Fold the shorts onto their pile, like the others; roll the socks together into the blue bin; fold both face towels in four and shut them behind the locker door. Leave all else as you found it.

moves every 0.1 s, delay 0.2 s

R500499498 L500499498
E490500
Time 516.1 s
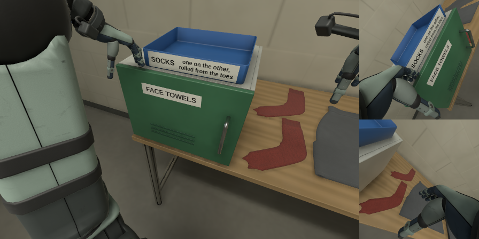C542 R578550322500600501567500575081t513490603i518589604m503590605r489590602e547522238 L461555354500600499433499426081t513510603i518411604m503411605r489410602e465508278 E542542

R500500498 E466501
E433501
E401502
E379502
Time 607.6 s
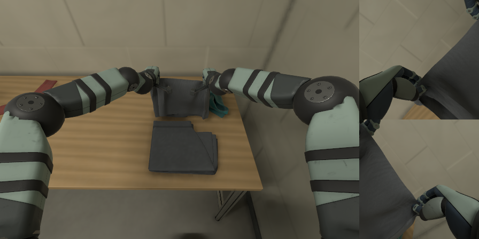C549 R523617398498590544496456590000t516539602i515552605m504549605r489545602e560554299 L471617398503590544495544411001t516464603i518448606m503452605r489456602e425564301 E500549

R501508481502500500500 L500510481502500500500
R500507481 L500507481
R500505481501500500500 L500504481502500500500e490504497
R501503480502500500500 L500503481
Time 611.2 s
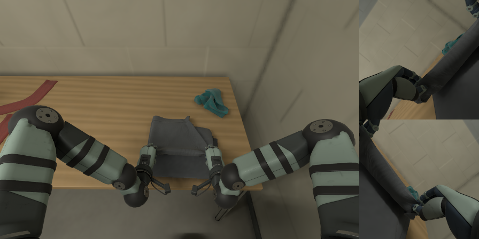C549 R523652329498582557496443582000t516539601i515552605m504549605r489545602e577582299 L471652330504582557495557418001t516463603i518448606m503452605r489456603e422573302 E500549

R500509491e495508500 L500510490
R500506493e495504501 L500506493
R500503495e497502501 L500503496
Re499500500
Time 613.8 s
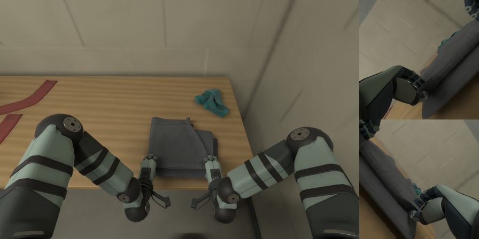C549 R523661323498582557496443582018t512524605i518555605m504555605r489555602e572589300 L471661323503582557495557418019t513476605i518445606m503445605r489444603e428581303 E500549

L500499499
hold
R499499498t501498500i500502500m500501500r500501500 Lm500499500
R499497498499500500500m500502500r500502500 L500498498499499500500t500502500i500498500m500498500r500498500
R500495497497501500500m500501500r500501500 L500496497497499500500t500501500i500500499m500499500r501500500
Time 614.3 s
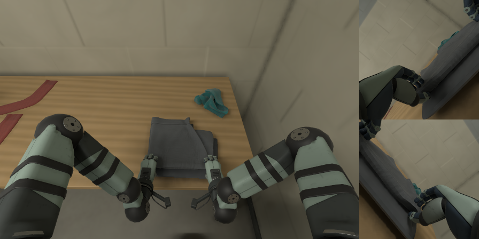C549 R523661323498582557496443582023t512522605i518557605m504558605r489558602e572589300 L471661323503582557495557418023t513478605i518443606m503443605r489442603e428581303 E500549

R500490495495502500500t500498500i500502500m500502500r500502500 L500491495495498500500t500503500i500497500m500497500r500497500
R499486492494503500500 L500485493494497500500t500501500i500499500m500499500r500500499
R499482493494503500500t500497500i500503500m500503500r500503500e532511482 L500482492494497500500t500503500i500496500m500497500r500497500
R500480495494502500500t500498500i500501500m500501500r500502500e533513478 L500481494493498500500t500501500i500499500m500499500r500499500
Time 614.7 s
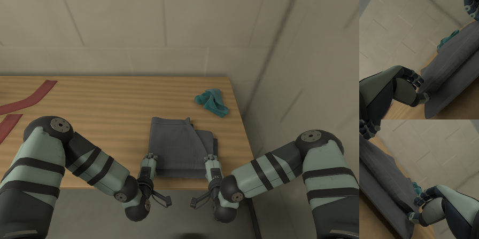C549 R523658321499585553498447585027t513520605i518559605m504559605r489560602e577589298 L471658322502585553497553415026t512480605i518441605m503441605r489440603e423581302 E500549

R502481500491501500500t500497500i500503500m500502500r500503500 L499482500491499500500t500504500i500497500m500497500r500496500
R504483505489500500500t500499500i500501500r500501500 L496483505489500500500t500501500i500499500m501500500r500499500
R506485508491500500500t500497500i500503500m500503500r500503500 L493485508491501500500t500504500i500497500m500497500r500497500
R506487510493499500500 L492487510493501500500
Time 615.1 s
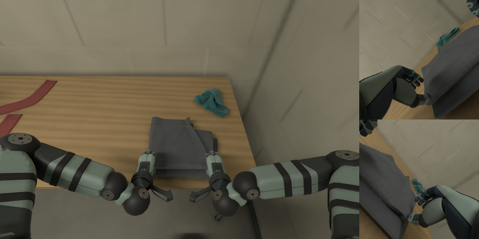C549 R524650320501591541501459591032t513517605i518562605m504562605r489563603e592596288 L471651321500591542500542409031t512483605i518439605m503439605r489438602e405587294 E500549

R506488511495498500500e507545460 L493489511495501500500
R508489512496499500500t500499500m499500500r501500500e493552461 L491490512495501501500t500499500i500501500m500501500r500501500
R510489514495500500500t500499500i500501500m500501500r500501500e477558463 L491489513495501501500t500501500i500499500m500498500r500498500
R513490516495500499500t500499500e461557467 L487491515495500501500
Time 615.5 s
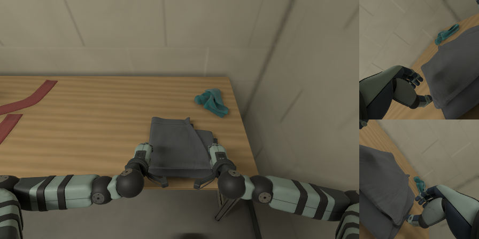C549 R527645325500595531500469595037t512515605i518564605m504564605r489565602e601612270 L467645325501595531499531405036t512485605i518436605m503436605r489436602e392606277 E500549

R515490516495500499500e453549476 L486491516495499501500i500498500r500498500
R515491516494500499500t500499500i500501500m500501500 L488491516494500500500t500502500r500499500e541541484
R512492515494500499500 L490491515495500500500i500499500e547539482
R508494511496501499500 L490494512496500501500e540528484
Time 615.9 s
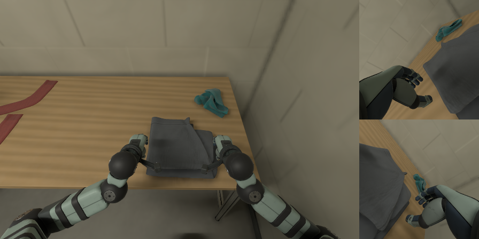C549 R532641331500597523501477597038t512514605i518565605m504565605r489565602e586636256 L462641332500597523500523403038t512486605i518435605m503435605r489435602e402629265 E500549

R503495505 L493497505498500501500e521513493
Le506503499
hold
hold
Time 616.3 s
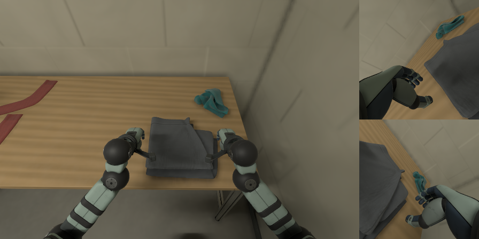C549 R535640335501598517502483598039t512514605i518565605m503565605r489565602e575642256 L459640335500599517499517401040t512487605i518435605m503435605r489434602e417641259 E500549

L500499500
hold
R499499500
R497498504502500500500
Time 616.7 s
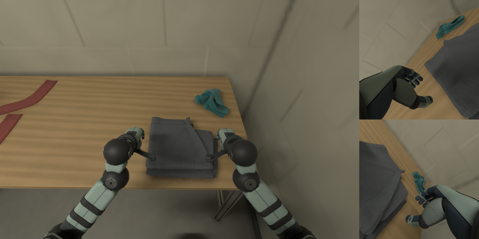C549 R535639335501598518502482598039t512514605i518565605m503565605r489565602e575641257 L459640335500598518499518402040t512487605i518435605m503435605r489434602e417641259 E500549

R493496509504500500500
R489494515507499499500
R485492521510499500500 L500499499
R480490526512499500500
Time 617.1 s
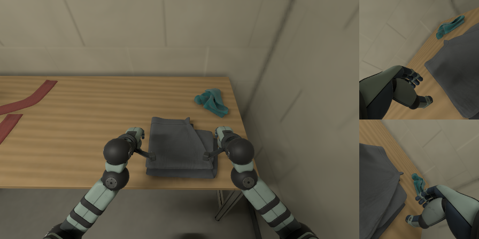C549 R533638338501598522501478598039t512514605i518565605m503565605r489565602e575641259 L459640335500598518499518402040t512487605i518435605m503435605r489434602e417641259 E500549

R476487529514497500500
R472486531515496501500e497486523
R468485532517494502500e498483525
R466485533518492502500e501479526
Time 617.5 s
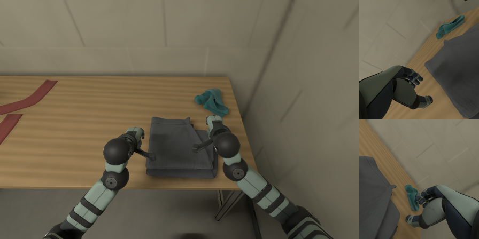C549 R524634351501592540498460592039t512514605i518565605m503566605r489566602e577635267 L459640335500598518499518402040t512487605i518435605m503435605r489434602e417641259 E500549

R465486533518489502500e501475527
R466488531517487502500e502471527
R468492529514485502500e503468526
R472497526511483501500e503464525
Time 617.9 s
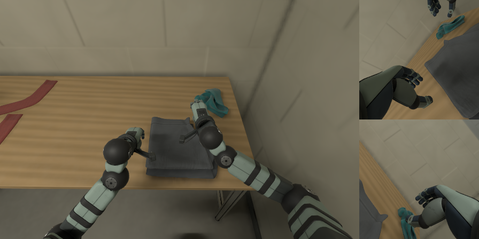C549 R509627367492578562488438577039t512514605i518565605m503566605r489566602e577626279 L459640335500598518499518402040t512487605i518435605m503435605r489434602e417641259 E500549

R477502522506481500500e502461524
R483510518500481499500e501459522
R491518514494483497500e498458520
R501523511489487495500e496457517
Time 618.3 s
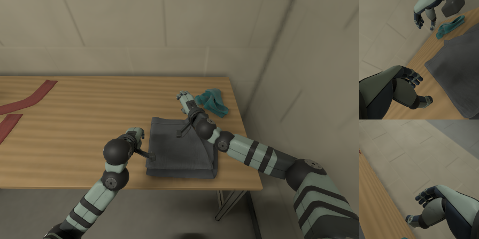C549 R497626378475570567470428563039t512514605i518565605m503566605r489566602e578611290 L459640335500598518499518402040t512487605i518435605m503435605r489434602e417641259 E500549

R512524509484492494500e493459515
R524523509482497492500e492459512
R534517510481501491500e489458511
R543508511480506490500e490458508
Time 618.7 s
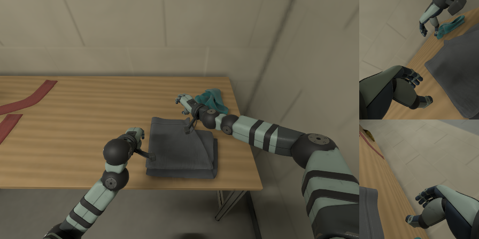C549 R499637383471582549454443568039t512514605i518565605m503566605r489566602e577593297 L459640335500598518499518402040t512487605i518435605m503435605r489434602e417641258 E500549

R548497511481510491500e489459504
R548486509483512492500e487459502
R546477506485514493500e487462500
R543472503487515494500e489466497
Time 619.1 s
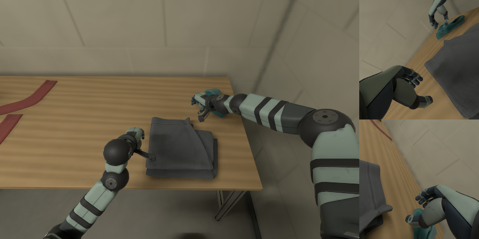C549 R518640387486596525456471585039t512514605i518565605m503566605r489566602e573575300 L459640335500598518499518402040t512487605i518435605m503435605r489434602e417642258 E500549

R538469500489515496500e489470497
R532469498490514497500e489474496
R527471497492513497500e489479496
R522474497495511498500e491483497
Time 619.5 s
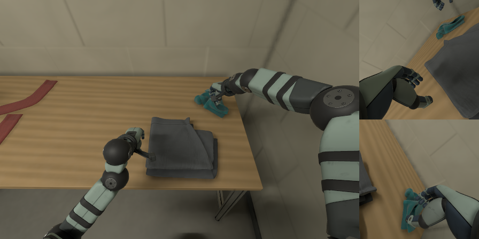C549 R536628388497600508474491596039t512514605i518565605m503566605r489566602e570558299 L459640335500598518499518402040t512487605i518435605m503435605r489434602e417641258 E500549

R517480497496509499500e493488497
R511486497497507499500
R505493498
hold
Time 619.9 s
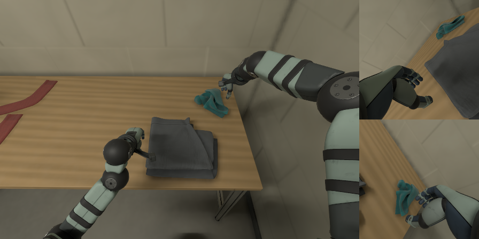C549 R545618387500600500490500599039t512514605i518565605m503566605r489566602e567550297 L459640335500598518499518402040t512487605i518435605m503435605r489434602e417641258 E500549

hold
R500499498
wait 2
L501497500501500500500
L503494503503499499500
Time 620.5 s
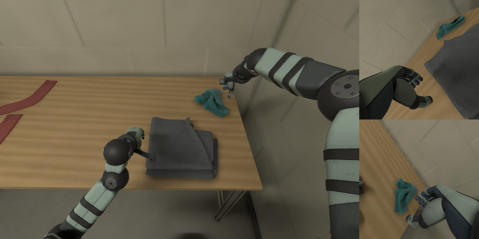C549 R546617387500600500491500600039t512514605i518565605m503566605r489566602e566548296 L459640335500598518499518402040t512487605i518435605m503435605r489434602e417641258 E500549

L507490506505499499500
L510485509507500498500
L513480512509500497500e504496512
L517476514511500496500e502494515
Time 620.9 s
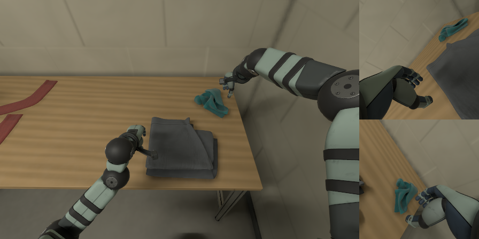C549 R546617387500600500491500600039t512514605i518565605m503566605r489566602e566549296 L461637338501597523500523403040t512487605i518435605m503435605r489434602e416640260 E500549

L520471515513501495500e500490518
L523468515514502493500e499488520
L527465514515503492500e499485521
L531462512516505491500e498483522
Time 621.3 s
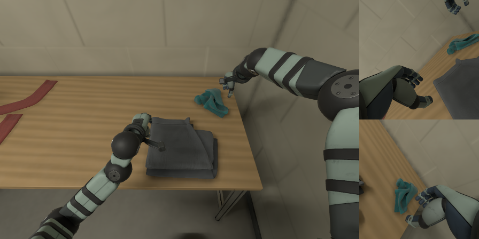C549 R546617387500600500491500600039t512514605i518565605m503566605r489566602e566548296 L468625345508592539502539408040t512487605i518435605m503435605r489434602e415636267 E500549

L534460509516507490500e497480522
L537461506516509489500e497478523
L539463502514511488500e497475522
L540466497512514488500e495471521
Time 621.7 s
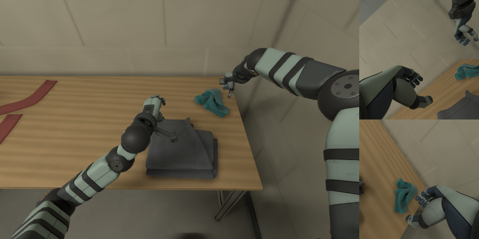C549 R546617387500600500491500600039t512514605i518565605m503566605r489566602e566548296 L483609351523578558502559419040t512487605i518435605m503434605r489434602e413627277 E500549

L540470493509516488500e493467520
L538476490506517489500e493464519
L534482487502518490500e492462516
L529489486498518492500e490461513
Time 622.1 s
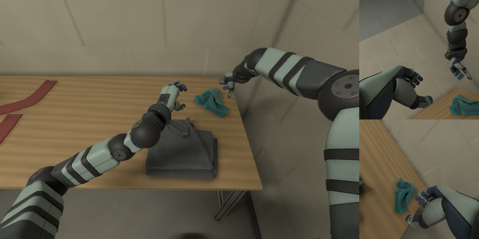C549 R546617386500600500491500600039t512514605i518565605m503566605r489566602e566548296 L501594350548562562497571430040t512487605i518435605m503434605r489434602e411614287 E500549

L522496487493517494500e491458511
L516501487489516496500e491456508
L513505484487515499500e492453506
L513508478487514503500e498455505
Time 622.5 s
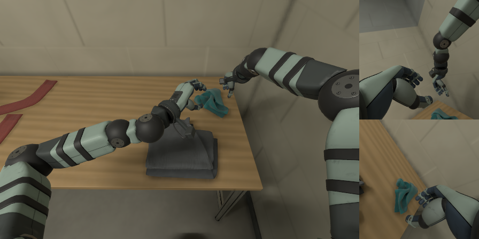C549 R546617386500600500491500600039t512514605i518565605m503566605r489566602e566548296 L513591344569559543486568428040t512487605i518435605m503434605r489434602e407596293 E500549

L514512472488513508500e505454506
L514516467490512512500e509454504
L508519468491510515500e512455502
L499521472492507517500e514454499
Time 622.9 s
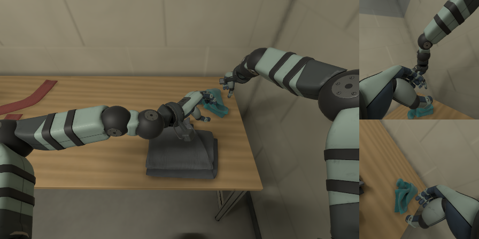C549 R546617386500600500491500600039t512514605i518565605m503566605r489566602e567548296 L519596333570570517466553422040t512487605i518435605m503434605r489434602e406576295 E500549

L489523478492504518500e513456495
L481521485492500518500e512457491
L474519490493497519500e512459489
L469516495494494518500e511462487
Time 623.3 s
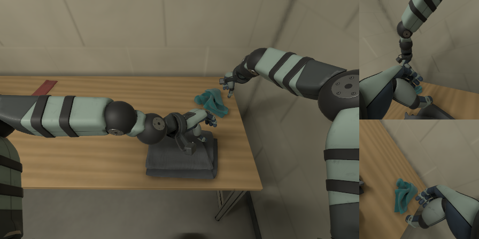C549 R546617386500600500491500600039t512514605i518565605m503566605r489566602e566548296 L517606322551586502449532420040t512487605i518435605m503434605r489434602e411557294 E500549

L465513499495491517500e510465485
L462509502497489515500e510468483
L462504503498489514500e509471483
L463501504498488513500e508475483
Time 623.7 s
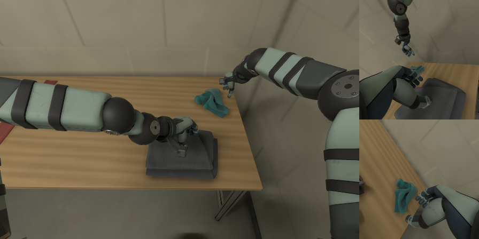C549 R546617386500600500491500600039t512514605i518565605m503566605r489566602e566548296 L502613321527596498452511413040t512487605i518435605m503434605r489434602e415540289 E500549

L464498504499488511500e508479484
L467496504499488509500e506482485
L471495503500489508500e506485487
L475495502500491506500e505488489
